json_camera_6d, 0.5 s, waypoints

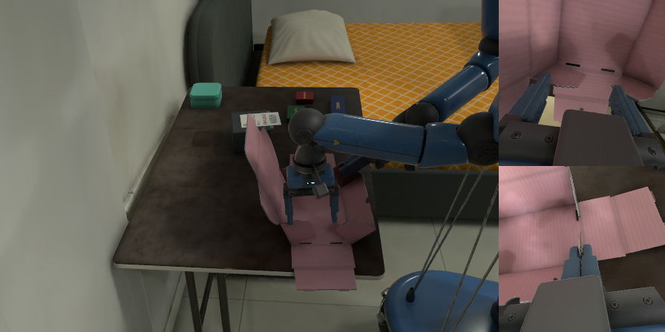R 244 8 1322, -73 54 41, 4 -57 82, 6. L 137 109 1141, 10 83 55, 99 -7 -9, 84. Camera 828, -4 -82 -57
{"right": {"position": [0.244, 0.008, 1.322], "rotation": [-0.680, -0.618, -0.395, 0.039, -0.569, 0.822], "gripper": 0.006}, "left": {"position": [0.137, 0.109, 1.141], "rotation": [0.033, -0.560, 0.828, 0.994, -0.068, -0.086], "gripper": 0.084}}

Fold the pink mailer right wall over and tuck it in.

{"right": {"position": [0.224, 0.009, 1.323], "rotation": [-0.871, -0.421, -0.253, 0.038, -0.572, 0.819], "gripper": 0.000}, "left": {"position": [0.142, 0.120, 1.147], "rotation": [0.035, -0.562, 0.827, 0.988, -0.104, -0.113], "gripper": 0.084}}
